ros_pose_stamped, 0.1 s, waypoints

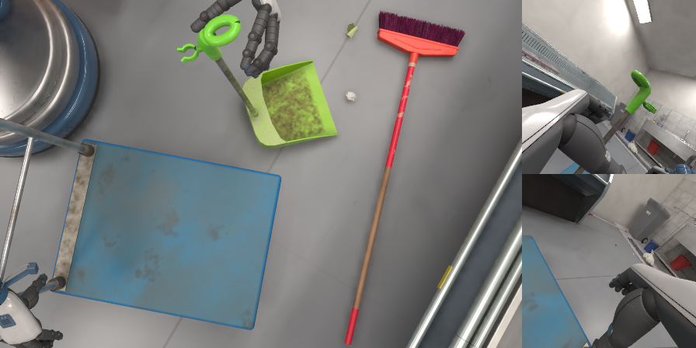R 824 124 411, 0 0 -100, 100 0 0, 136, tips 21 -15 175, 30 148 177, 6 149 178, -18 150 173, -40 147 146. L 341 764 712, 58 -80 -15, -80 -52 -32, 136, tips 21 15 175, 30 -149 177, 6 -149 178, -18 -150 173, -40 -147 146. Camera 697 758 1619, -7 2 -100, 25 97 0
right_pose: {position: {x: 0.8239, y: 0.1238, z: 0.4105}, orientation: {x: 0.707, y: 0.707, z: -0.001, w: 0.000}}
right_gripper: {position: 0.1363}
right_thumb: {thumb_x: 0.0212, thumb_y: -0.0155, thumb_z: 0.1753}
right_index: {index_x: 0.0299, index_y: 0.1484, index_z: 0.1770}
right_middle: {middle_x: 0.0056, middle_y: 0.1491, middle_z: 0.1780}
right_ring: {ring_x: -0.0178, ring_y: 0.1497, ring_z: 0.1727}
right_little: {little_x: -0.0399, little_y: 0.1470, little_z: 0.1459}
left_pose: {position: {x: 0.3411, y: 0.7637, z: 0.7120}, orientation: {x: 0.611, y: -0.451, z: 0.620, w: 0.197}}
left_gripper: {position: 0.1363}
left_thumb: {thumb_x: 0.0214, thumb_y: 0.0155, thumb_z: 0.1753}
left_index: {index_x: 0.0299, index_y: -0.1486, index_z: 0.1769}
left_middle: {middle_x: 0.0057, middle_y: -0.1491, middle_z: 0.1779}
left_ring: {ring_x: -0.0178, ring_y: -0.1498, ring_z: 0.1726}
left_little: {little_x: -0.0398, little_y: -0.1471, little_z: 0.1458}

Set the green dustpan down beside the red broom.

right_pose: {position: {x: 0.8239, y: 0.1239, z: 0.4105}, orientation: {x: 0.707, y: 0.707, z: -0.001, w: 0.000}}
left_pose: {position: {x: 0.3608, y: 0.7368, z: 0.7085}, orientation: {x: 0.611, y: -0.451, z: 0.621, w: 0.196}}
left_thumb: {thumb_x: 0.0213, thumb_y: 0.0154, thumb_z: 0.1753}
left_index: {index_x: 0.0299, index_y: -0.1484, index_z: 0.1770}
left_middle: {middle_x: 0.0057, middle_y: -0.1490, middle_z: 0.1779}
left_ring: {ring_x: -0.0178, ring_y: -0.1498, ring_z: 0.1727}
left_little: {little_x: -0.0398, little_y: -0.1470, little_z: 0.1459}
